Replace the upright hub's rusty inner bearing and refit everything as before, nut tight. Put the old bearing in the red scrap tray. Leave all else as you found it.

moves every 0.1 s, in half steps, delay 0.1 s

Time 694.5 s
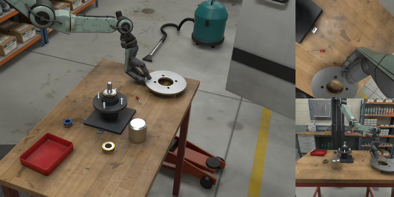C535 R504713591576558471445581520001t520549646i528570651m504569651r483572648e398634587

R497510500508500516500t501509497i499492497m501496498r500497499
Rt500499500i500498499m500499499r500499499
R497504500t500499500i500498499m500500499r500499499
R498504499t500499500i500498499r500500499
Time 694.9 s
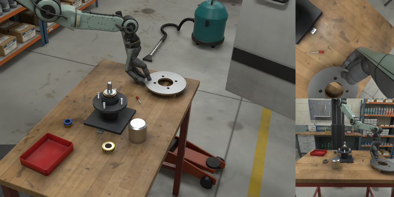C535 R503714592572563473441577522007t519546646i528572652m505571652r482573648e402630587

Ri499499499m500500499
Rt500499500i499501499m500503499r500502499
Rt500493501i499506499m500506499r501506499
Rt500487502i500510498m501510498r501508498
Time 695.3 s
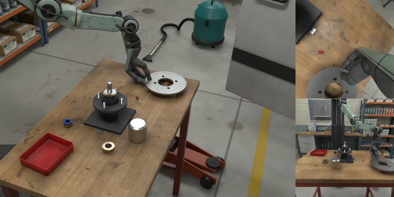C535 R503714592572564473440577523012t519543646i527574651m505574650r482576647e402629587

Rt501485502i500508499m500507499r501506498
R497502500t500492502i500503500m500507500r501501499
R481504505t500499501i500499501m500507502
R460504512
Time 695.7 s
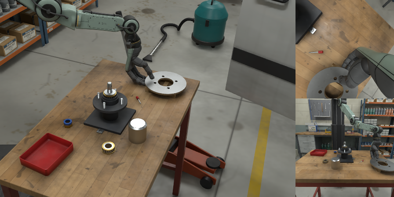C535 R502714592572565473440576523029t519531649i527581650m505576648r484581645e401631587

R452496516i500498500m500507502r500499500
R458486515
R481464508m500505502
R504446498m500499501
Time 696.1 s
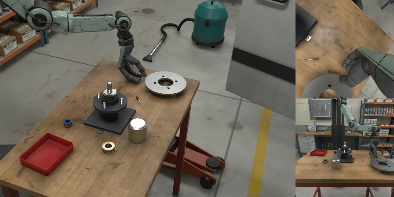C535 R494712595571565474439576523029t519533649i527579650m505583650r484580645e392639587

R509458495m500496500
R504484498
hold
hold
